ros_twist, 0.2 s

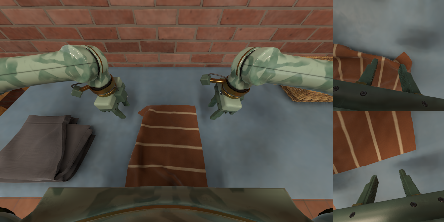R 410 -181 135, 7 10 -99, 99 -8 6, 49. L 413 168 136, 6 -10 -99, 99 -9 7, 47. Base. Head 0 56. Camera 164 0 497, 56 0 -83, 0 -100 0

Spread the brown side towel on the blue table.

right_twist: {linear: {x: 0.000, y: 0.000, z: 0.000}, angular: {x: 0.00, y: 0.00, z: 0.00}}
right_gripper: {position: 0.049}
left_twist: {linear: {x: 0.000, y: 0.000, z: 0.000}, angular: {x: 0.00, y: 0.00, z: 0.00}}
left_gripper: {position: 0.047}
cmd_vel: {linear: {x: 0.017, y: 0.000}, angular: {z: 0.00}}
head: {pan: 0.00, tilt: 0.00}
